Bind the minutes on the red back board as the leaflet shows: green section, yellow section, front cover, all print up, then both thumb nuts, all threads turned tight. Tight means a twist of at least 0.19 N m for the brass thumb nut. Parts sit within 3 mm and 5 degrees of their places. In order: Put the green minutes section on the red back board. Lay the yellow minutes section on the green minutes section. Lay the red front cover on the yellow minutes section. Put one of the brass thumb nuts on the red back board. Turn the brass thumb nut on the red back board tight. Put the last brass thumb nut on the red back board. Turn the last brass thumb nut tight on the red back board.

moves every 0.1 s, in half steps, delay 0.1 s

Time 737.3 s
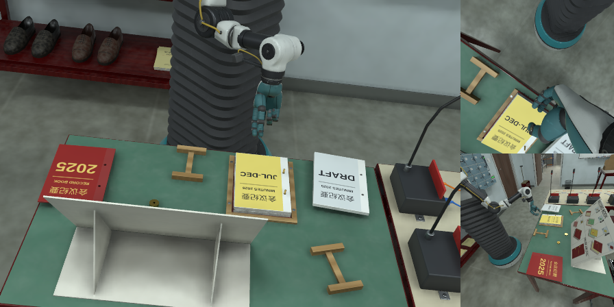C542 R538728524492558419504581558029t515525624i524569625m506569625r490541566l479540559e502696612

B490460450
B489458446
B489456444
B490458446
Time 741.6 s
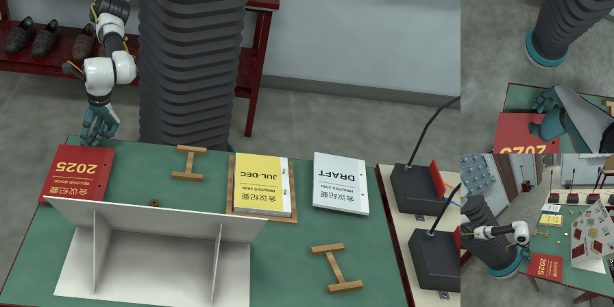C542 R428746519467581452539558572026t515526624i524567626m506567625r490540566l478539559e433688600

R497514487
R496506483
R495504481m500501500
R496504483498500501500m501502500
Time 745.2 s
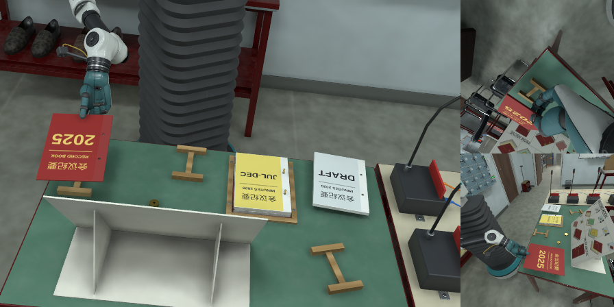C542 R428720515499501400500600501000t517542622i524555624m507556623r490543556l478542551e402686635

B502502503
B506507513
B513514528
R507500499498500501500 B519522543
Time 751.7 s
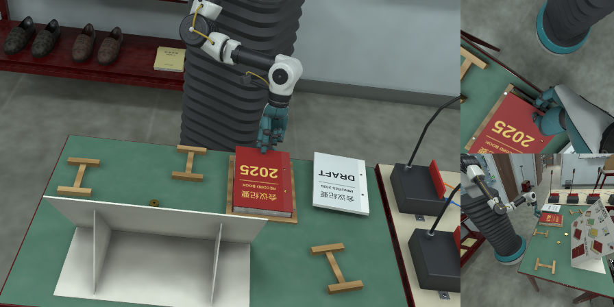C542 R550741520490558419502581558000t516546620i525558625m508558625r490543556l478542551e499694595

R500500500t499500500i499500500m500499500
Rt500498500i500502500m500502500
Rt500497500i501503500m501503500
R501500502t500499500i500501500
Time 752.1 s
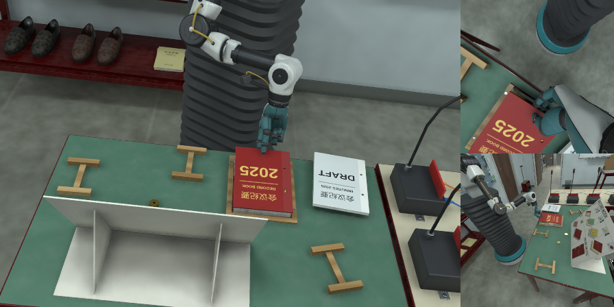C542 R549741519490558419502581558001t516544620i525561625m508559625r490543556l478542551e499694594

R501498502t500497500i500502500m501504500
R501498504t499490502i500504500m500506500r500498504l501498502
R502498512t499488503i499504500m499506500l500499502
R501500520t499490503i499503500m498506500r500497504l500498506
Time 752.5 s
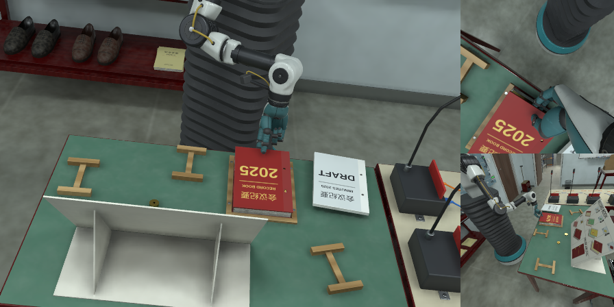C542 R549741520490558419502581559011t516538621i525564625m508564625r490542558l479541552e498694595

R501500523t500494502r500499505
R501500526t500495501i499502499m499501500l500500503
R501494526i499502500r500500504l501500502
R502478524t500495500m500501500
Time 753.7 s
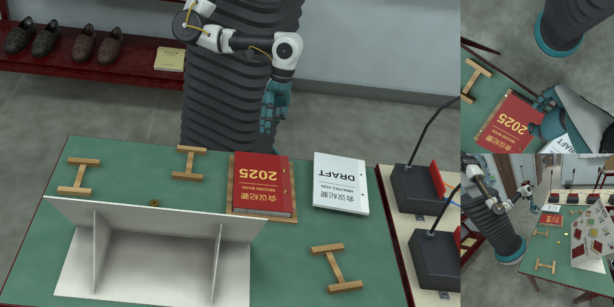C542 R550727528490558419502581559029t515525625i523569626m506569625r490540566l478539559e493691593

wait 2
Rt500496500i500505501m500496498
Rt500485502i498517502m499484487
Rt500473500i495529500m499477470
Rt500469498i493529497m500481459
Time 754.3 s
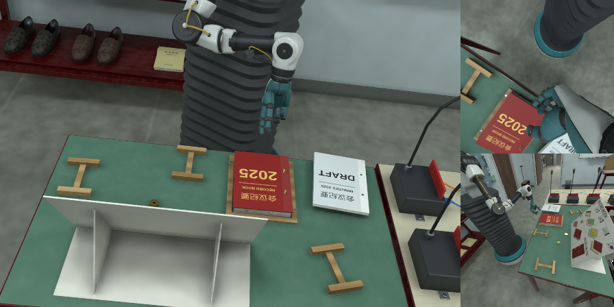C542 R550727528490558419502581559044t515511626i521586628m505552610r490540566l478539559e493691594

Rt500477497i494519496m501492468
Rm501500482
Rm500499492
Rm500499496
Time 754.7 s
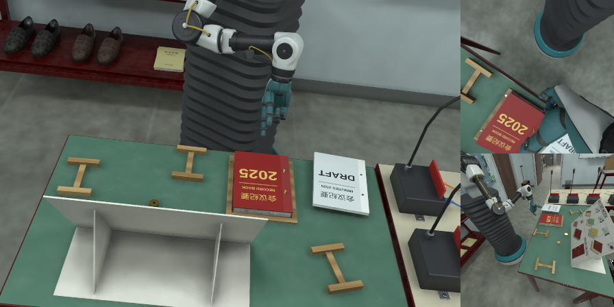C542 R550727528490558419502581559072t515488623i515605624m506545576r490540566l478539559e493691594

hold
hold
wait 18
R500498500499510498500t500506501i500494501
R497498497496520495500t500516501i499483499
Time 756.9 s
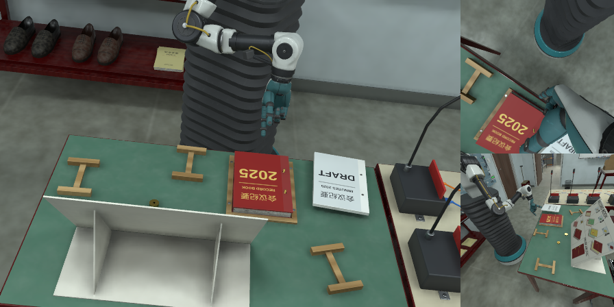C542 R550727528490558419502581558071t515488623i515605624m506544575r490540566l478539559e493692593

R495496491492536491500t500516499i500484497
R493494485488550486500t500513494i500486489
R490490482487558485500t500511487i501488484
R490490482486562483500t501510485i501489488
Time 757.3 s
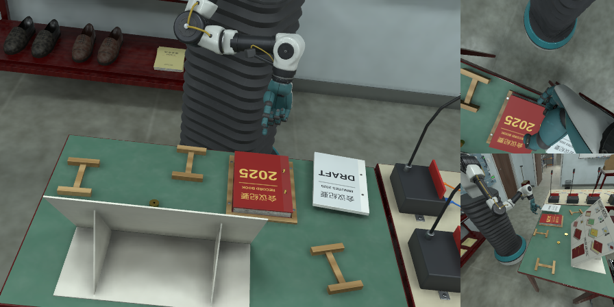C542 R548726526471555422524583550041t515507620i515583617m506544575r490540566l478539559e495691592

R492490481484562484500t501511488i501491493
R490490479484564484500t500505494i500497498
R490490479486564483500t500503498i500497500
R488490479486564483500t500502499i500498500
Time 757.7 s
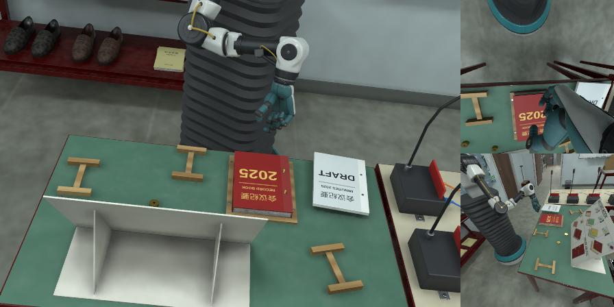C542 R544723522445553435551583524025t516518607i516573607m506544575r490540566l478539559e499691589

R486488478484564484500t501509498i501492497m500500498r500500498l500500499
R486488478484564484500t500502499i500497499m500500499r500500501l501500500
R488488479486562483500t501508499i501493498m500500498r500500498l501500499
R486488478486562483500t500498501i499504502m500500501r500500501l500500501
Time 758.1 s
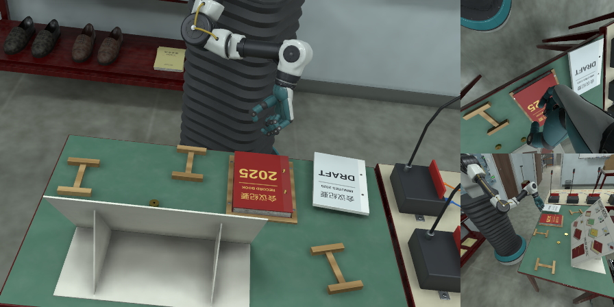C542 R541721518427555460563577489017t516523605i517568606m506544573r490540565l479539559e500688584

R485488476486562483500
R483488477484562484500
R485488479484562484500
R486488480487558485500
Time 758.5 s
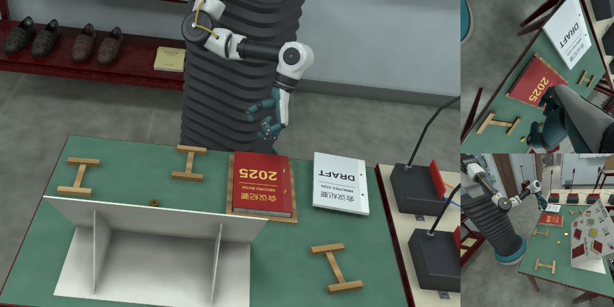C542 R537718514422561488559566453020t516522606i517572608m506544574r490540566l478539559e501684578

R488492486491544489500
R492494491494528492500
R497498497496514495500
hold
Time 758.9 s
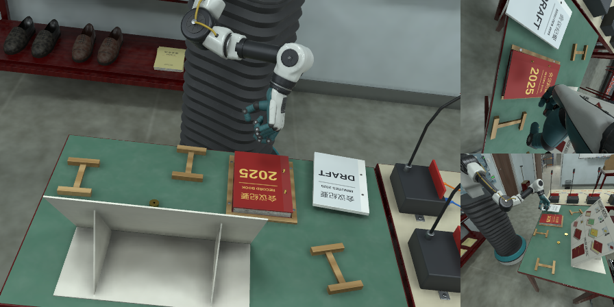C542 R535717512426567506547559435021t516522606i517572608m506544574r490540566l478539560e500681575

hold
B501499499
B506496494
B516488485
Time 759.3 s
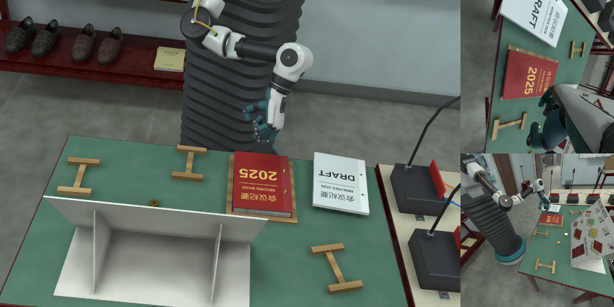C542 R535717512426567506547558434021t516522606i517572608m506544574r490540566l478539560e500681574

B527480475
B536473468
B540470463
B540470462
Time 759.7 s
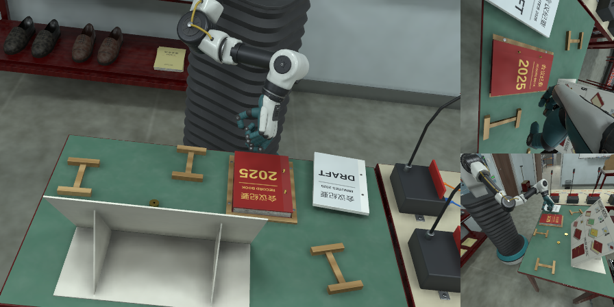C542 R528717499427567512542558431021t516522606i517572608m506544574r490540566l478539560e497681563

B537473465
B529478473
B519485482
hold
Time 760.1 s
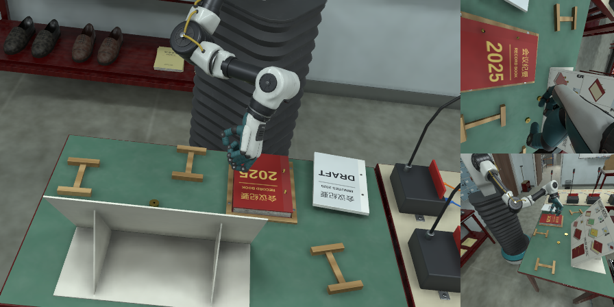C542 R518717484428567519535559427021t516522606i517572608m506544574r490540566l478539560e494681552

hold
hold
hold
hold
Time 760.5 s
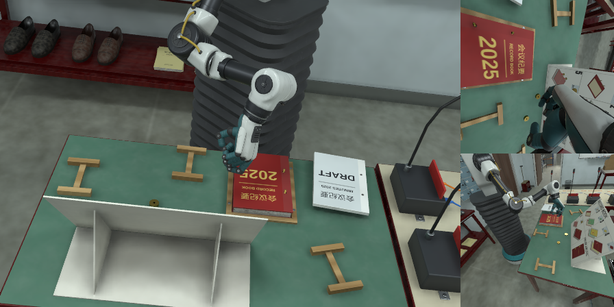C542 R517717484428567519535558427021t516522606i517572608m506544574r490540566l478539560e494681552

hold
hold
hold
R499502498496508498500
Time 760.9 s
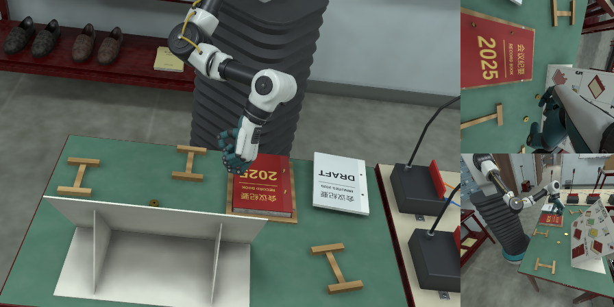C542 R517717483428567519535559427021t516522606i517572608m506544574r490540566l478539560e494681552

R495506491490518498500
R489512483482534494500
R485516476477546491500
R482520473473554489500
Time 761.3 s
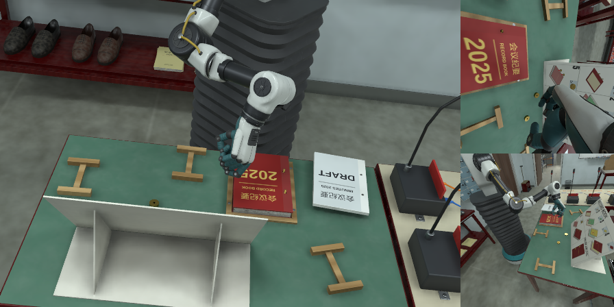C542 R516719481434571525523551417021t516522606i517572608m506544574r490540566l478539560e494680551

R481522471470558489500
R481526471470558489500
R481528471470558489500
R481530474470558489500
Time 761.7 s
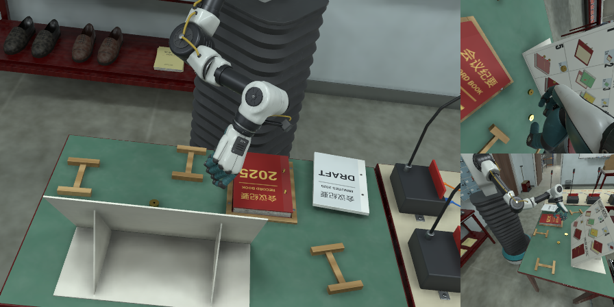C542 R512724475452581533490532406021t516522606i517572608m506544574r490540566l478539560e496681550

R481532474468558490500
R479532476468558490500
R479536476468558490500
R479538476470558489500
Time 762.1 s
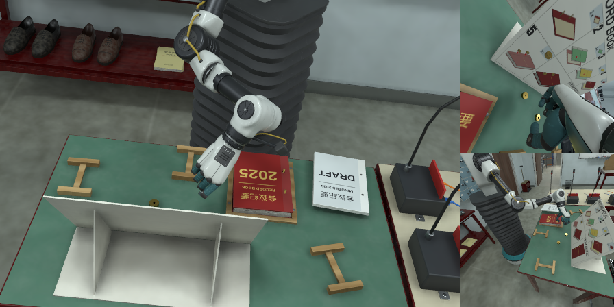C542 R509731470472591530453514413021t516522606i517572608m506544574r490540566l478539560e499682550

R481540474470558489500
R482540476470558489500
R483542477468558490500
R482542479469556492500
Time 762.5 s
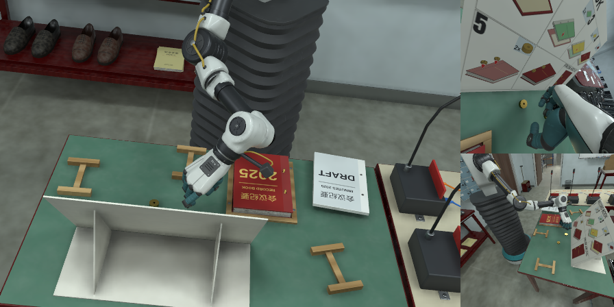C542 R505739464490598518422503438021t516522606i517572608m506544574r490540566l478539560e506683548

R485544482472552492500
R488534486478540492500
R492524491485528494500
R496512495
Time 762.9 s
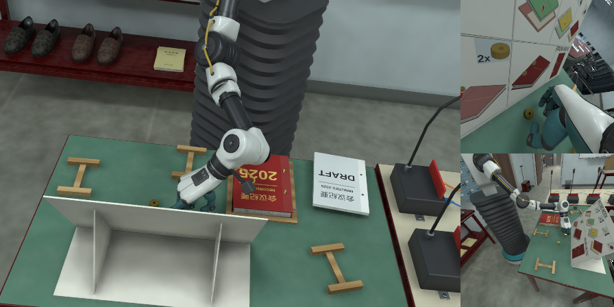C542 R502747459499600502406500467021t516522606i517572608m506544574r490540566l478539560e514682545

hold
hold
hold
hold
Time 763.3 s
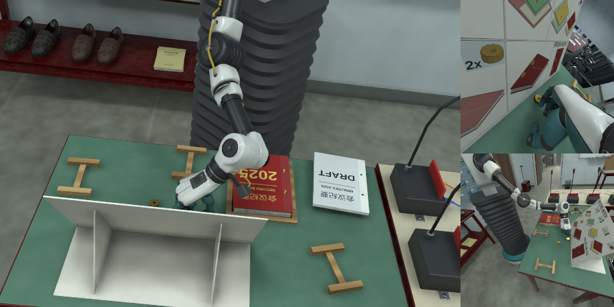C542 R502748459500600500405500470021t516522606i517572608m506544574r490540566l478539560e514682545

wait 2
R511488507500508500500
R524474513500516500500
R544456521500526500500
R552448527500532500500
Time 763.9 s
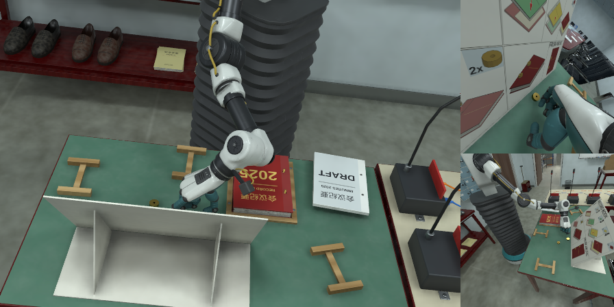C542 R507743461500600500402500480021t516522606i517572608m506544574r490540566l478539560e516682545

R548450522500530500500
R533464517500522500500
R518482509
R507494505
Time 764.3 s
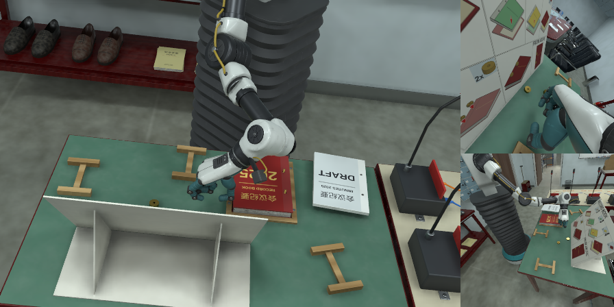C542 R514736464500600499400500495021t516522606i517572608m506544574r490540566l478539560e519682544

hold
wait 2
B499498500
B496492500
B492484500
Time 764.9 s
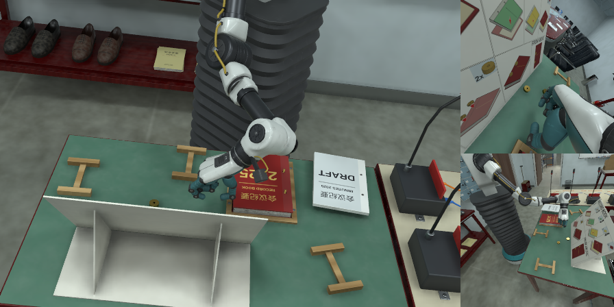C542 R514735464500600500400500495021t516522606i517572608m506544574r490540566l478539560e518682543

B487476500
B484470500
B483467501
B484468501
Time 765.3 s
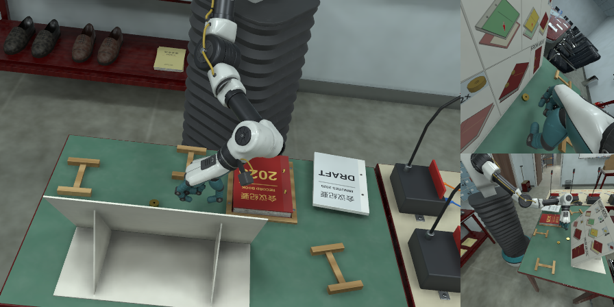C542 R502735460500600500400500495021t516522606i517572608m506544574r490540566l478539560e506682539

B486471500
B489477500
B492485500
hold
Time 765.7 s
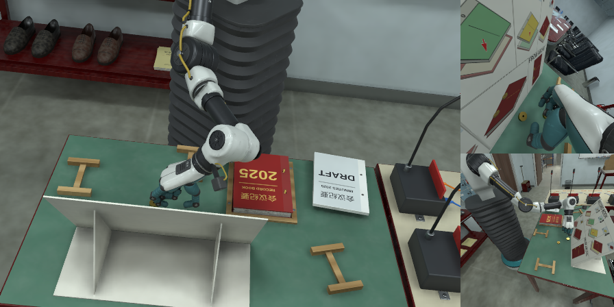C542 R490736455500600500400500495021t516522606i517572608m506544574r490540566l478539560e495682535

hold
hold
hold
hold
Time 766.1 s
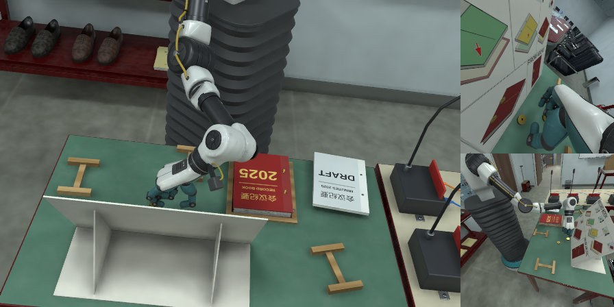C542 R490735455500600500400500495021t516522606i517572608m506544574r490540566l478539560e495682535

hold
hold
hold
R500512503
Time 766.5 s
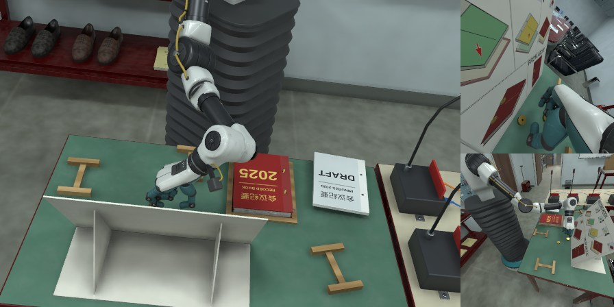C542 R490735455500600500400500495021t516522606i517572608m506544574r490540566l478539560e495682535

R500526503
R503544503
R503554503
R500550503
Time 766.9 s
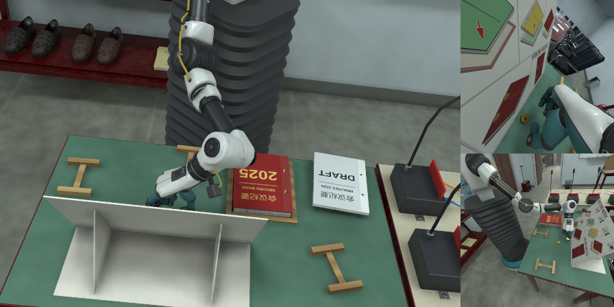C542 R490743455500600500400500495021t516522606i517572608m506544574r490540566l478539560e499682535

R500536503
R501518502
hold
hold
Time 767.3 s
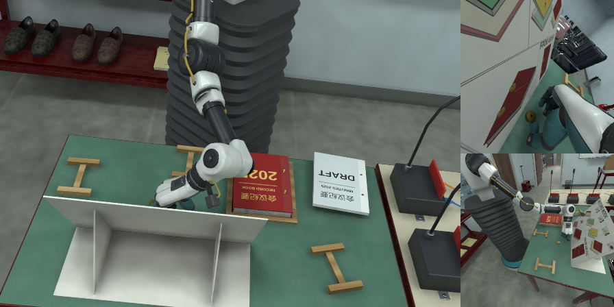C542 R490748455500600500400500495021t516522606i517572608m506544574r490540566l478539560e501682535

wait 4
R500508503
R498516501
R500526503
R501528502
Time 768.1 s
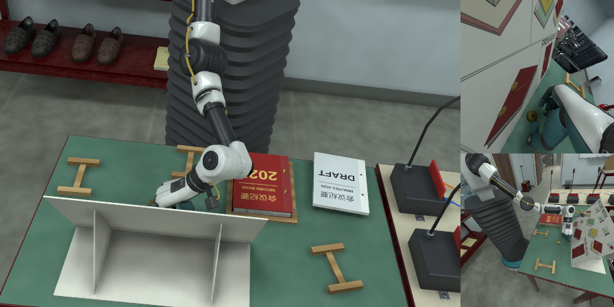C542 R490751455500600500400500495021t516522606i517572608m506544574r490540566l478539560e503681534

R500524503
R500516503
R500508503
hold
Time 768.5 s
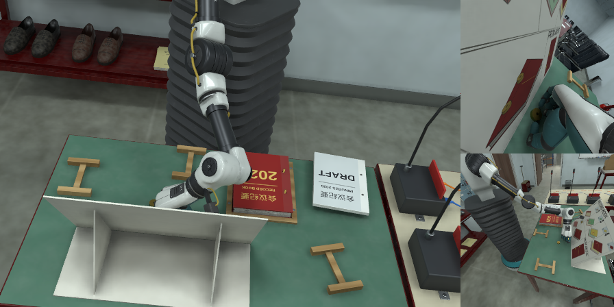C542 R490754455500600500400500495021t516522606i517572607m506544574r490540566l478539560e506680533

hold
Rt501505500i501495500
hold
hold
Ri500496500
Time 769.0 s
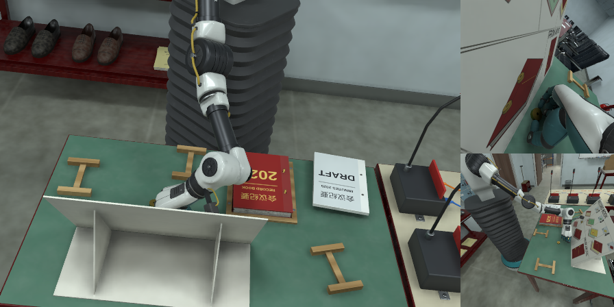C542 R490755455500600500400500495014t517526606i518567607m506544574r490540566l478539560e506680533

Rt500501500i500496501
Rt500502500i500496501
Rt500503500i500500501
Rt500500499i500499499
Rt500502498i500497498m500500498r500501498l501500498
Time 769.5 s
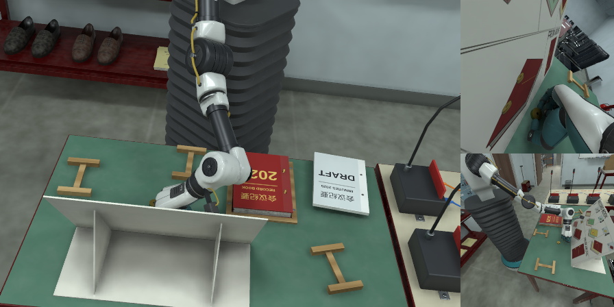C542 R490754455500600500400500495011t517528607i518565608m506543574r490540566l478539560e506680533

Rm500500497r500500497
Rt500503499i500496499m500500497r500500497l501500497
R501500502m500500497r500500497
Rm500500497r500500497l500500498
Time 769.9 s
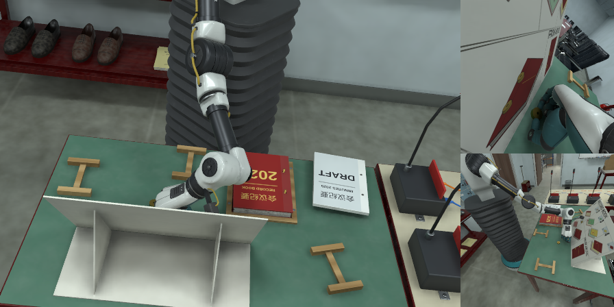C542 R490755455500600500400500495010t517529606i518564607m506544571r490540563l479540557e506680533

Rm500500497r500500497l500500498
Rm500500497r500500497l500500498
hold
Rm500500497r500501498l500501498
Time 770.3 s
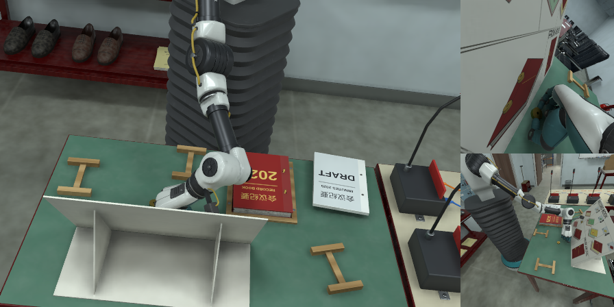C542 R490755455500600500400500495010t517529606i518564607m506544567r490540559l479540554e506680533

R500496503
R500490503
R500484500i501495498m500501499r499501499l500501499
R500474500
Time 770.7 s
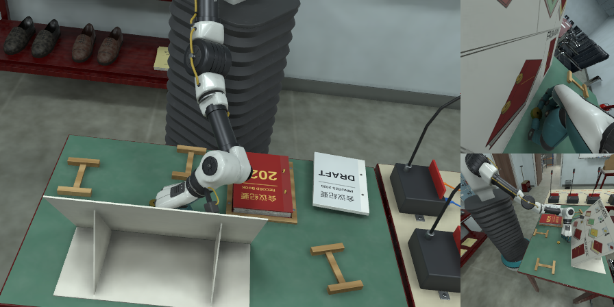C542 R490753455500600500400500495010t517529606i518564608m506544564r490541558l478541553e505681534

R500460500
R500456503
R500462503
R500474503
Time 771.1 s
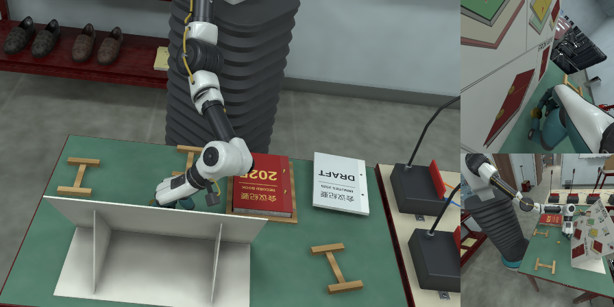C542 R490745455500600500400500495010t517529606i518564607m506545564r490542557l478541552e499682535

hold
hold
hold
R510496505506494498500
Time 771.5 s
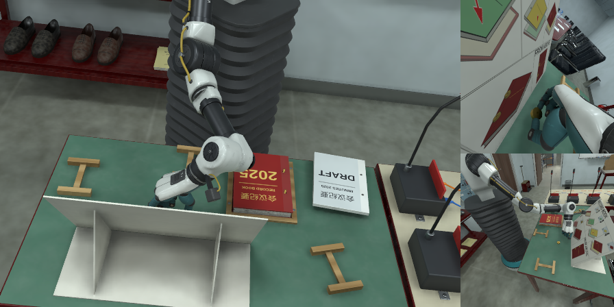C542 R489743455500600500400500495010t517529606i518564607m506545564r490542557l478541552e498682535

R518490509513484494500
R530482514521472488500
R541478520528460484500
R549476524531452481500
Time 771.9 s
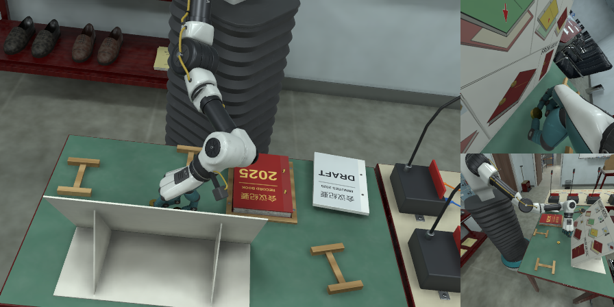C542 R495740458506599514403509478010t517529606i518564607m506545564r490542557l478541552e496682536

R550478526533448480500
R552480524533446477500
R550484526530446477500
R550484526528444477500
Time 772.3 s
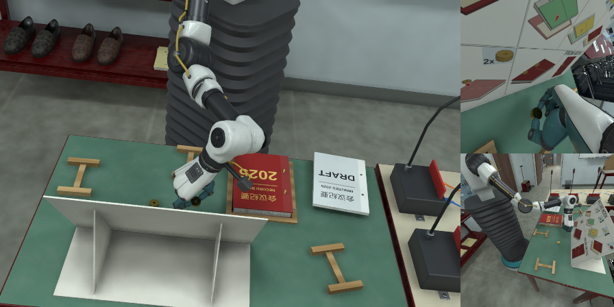C542 R506736464510591539420531448010t517529606i518564607m506545564r490542557l478541552e495682535

R549486527526442478500
R548486525523444478500
R546486524522444476500
R545486525521442475500
